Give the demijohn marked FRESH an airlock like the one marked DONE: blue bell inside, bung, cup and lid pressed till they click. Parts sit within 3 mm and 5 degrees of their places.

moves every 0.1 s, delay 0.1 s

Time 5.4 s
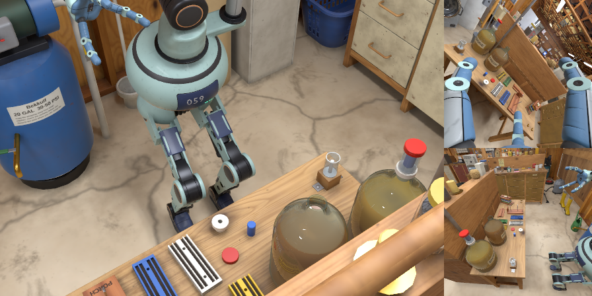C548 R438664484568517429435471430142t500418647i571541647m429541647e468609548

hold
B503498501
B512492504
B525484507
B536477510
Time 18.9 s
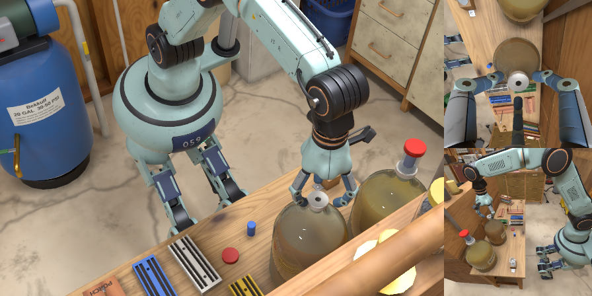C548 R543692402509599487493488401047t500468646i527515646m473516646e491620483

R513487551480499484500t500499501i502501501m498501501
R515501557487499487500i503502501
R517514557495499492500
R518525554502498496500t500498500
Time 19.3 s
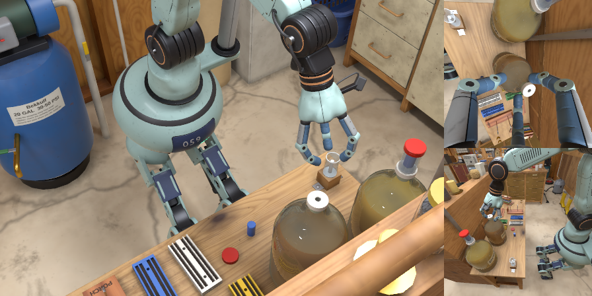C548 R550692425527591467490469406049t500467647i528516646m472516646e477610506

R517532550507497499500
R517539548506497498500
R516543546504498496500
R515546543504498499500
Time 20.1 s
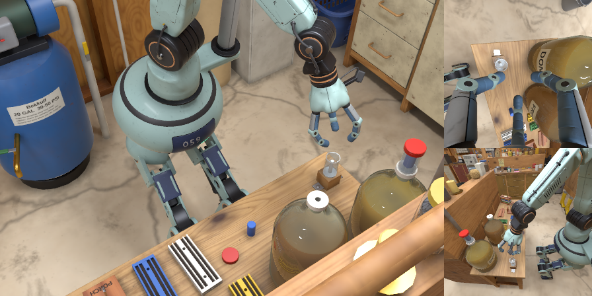C548 R563728459525595482495483402051t500466646i529517647m472516647e488613501

R501524506503499502500
R500513502
R500504500501500500500
hold
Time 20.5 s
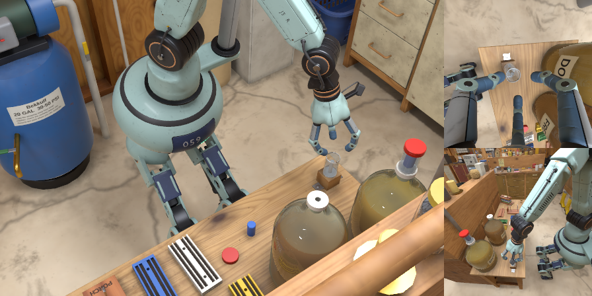C548 R564735461524596485496485401051t500466646i529517647m472516647e492615498

R500500500
R500501500
hold
hold
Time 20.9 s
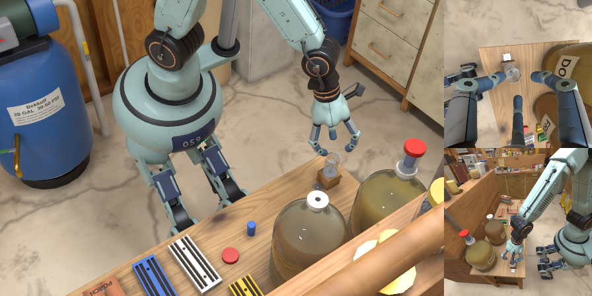C548 R564735461524596485496486401051t500466646i529517647m472516647e492615498

hold
R501508500
R501516499
R501521499
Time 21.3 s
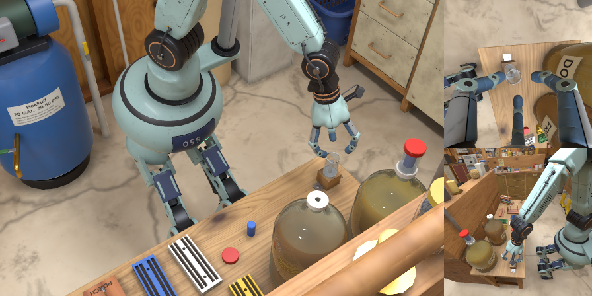C548 R564738461524596485496486401051t500466646i529517647m472516647e494616497

R500524500
R500523500
R500521500
R500518501
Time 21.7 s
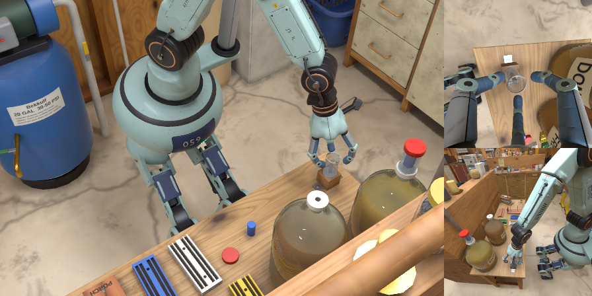C548 R564749461524596485496486401051t500466646i529517647m472516647e501620493

R500513500
R500506500
hold
hold
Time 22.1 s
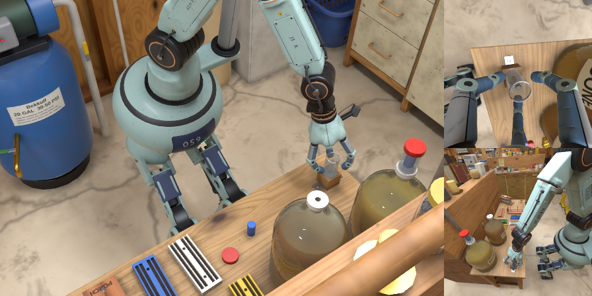C548 R564752461524596485496486401051t500466646i529517647m472516647e503621492

Rt500506500i495497500m505497500
Rt500512500i490494500m510494500
Rt500512500i490494500m510494500
Rt500504499i494497498m506497498
Rt500515493i480488489m520489489
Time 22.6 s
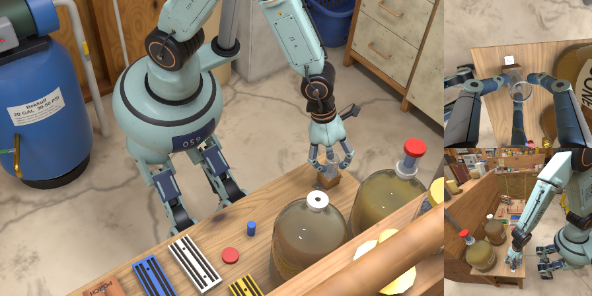C548 R564751461524596485496486401033t500476647i522513647m479512647e503621492

Rt500527485i466481476m534481476
Rt500533480i461478468m539478468
R500500500t500533480i461478468m539478468
Rt500532480m539478467
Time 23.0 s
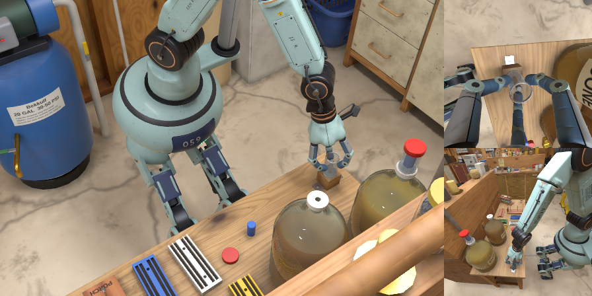C548 R564752461523596485496486401029t500478645i520511645m480511645e503621492

R500500499500500500500
hold
hold
R501491500
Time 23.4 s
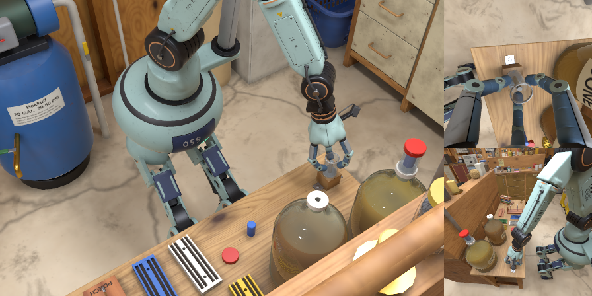C548 R564752461523596486496486401029t500479645i520511645m480511645e503621492

R501481500
R500474500
R500470499499501499500
R499463496498502497500
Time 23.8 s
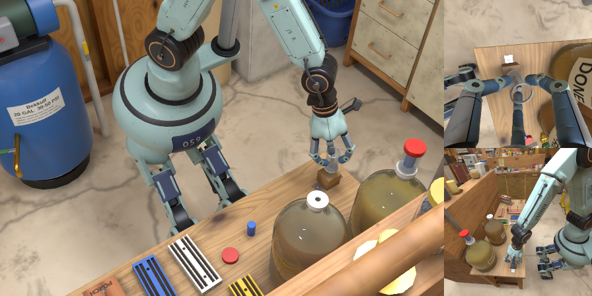C548 R564743461523596485496486401029t500479645i520511645m480511645e496617496

R497457492497503495500
R494451486496505493500
R493448481495506493500
R493447477497507495500
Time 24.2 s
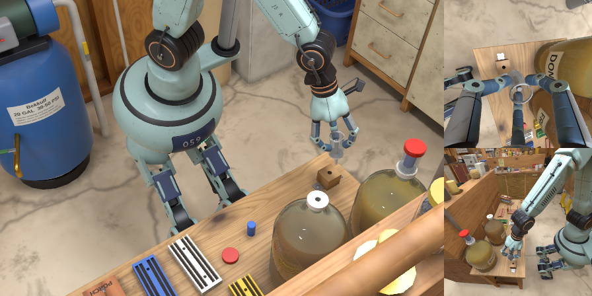C548 R562720455531592477487481403029t500479645i520511645m480511645e482611504

R493447474500508498500
R492450472502508501500
R492450470503509502500
R491450468501509501500
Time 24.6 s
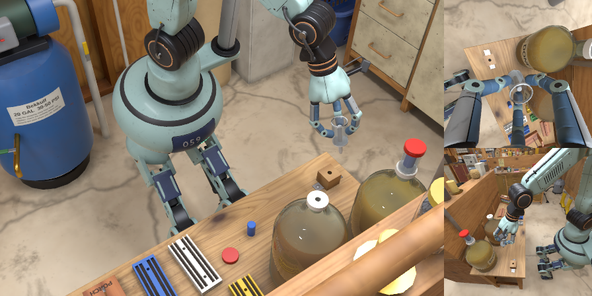C548 R559701445530592476477482404029t500479645i520511645m480511645e475609508

R490452468498509499500
R489454466496509498500
R487456463496509498500
R486461459498508499500
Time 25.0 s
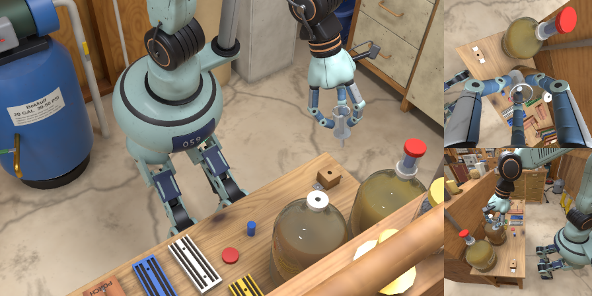C548 R553677428528591469462480409029t500479645i520511645m480511645e474609509

R484468454500508501500
R483480449504507505500
R482492446508506508500
R484508452510504509500
